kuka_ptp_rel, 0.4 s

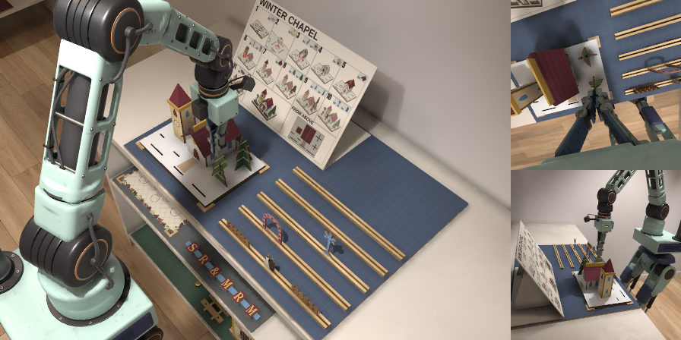R joints -17 25 3 112 -2 44 22, 450 153 974, -1 0 -100, 0 -100 0, 3. Torso joints 399. Base. Camera -45 -543 1914, 42 48 -77, 75 -66 0

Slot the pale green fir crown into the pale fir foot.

PTP_REL {A1 -0.03, A2 1.12, A3 -0.06, A4 0.29, A5 -0.08, A6 -1.40, A7 0.04}
GRIP(0.0)
